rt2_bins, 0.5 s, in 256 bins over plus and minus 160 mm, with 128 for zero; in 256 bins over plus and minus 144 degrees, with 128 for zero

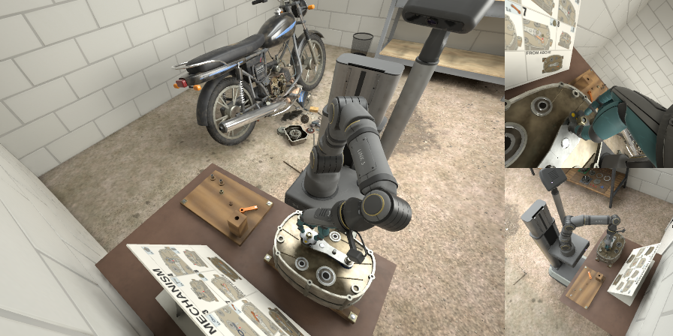R 403 105 137, 0 -5 -100, 8 -100 5, 13, tips 12 21 104, 13 58 105, 5 36 60. Base. Camera 700 189 695, -52 -44 -73, -60 79 -6

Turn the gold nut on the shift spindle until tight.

0 127 127 130 128 128 175 213 128 128 128 128 128 128 128 128 128 128 128 128
